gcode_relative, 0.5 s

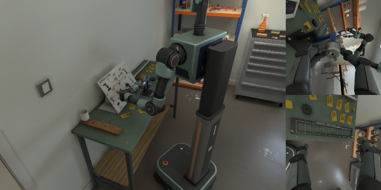R 509 -389 264, 48 -16 -86, 46 -79 40, 126, tips 0 -75 146, 12 74 147, -12 74 147. L 468 80 167, 22 -97 -8, -32 -14 94, 31, tips 0 24 146, 12 -24 146, -12 -24 146. Base. Camera -547 962 979, 62 -54 -57, -67 -74 -3

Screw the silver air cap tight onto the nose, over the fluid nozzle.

T2 G91 G1 X-2.7 Y-1.8 Z-2.0 A30.7 B-48.7 C-14.8 S16.1
T2 M100 (thumb) 0.0 1.0 -0.1
T2 M100 (index) 0.0 -1.2 0.0
T2 M100 (middle) 0.0 -0.9 0.0
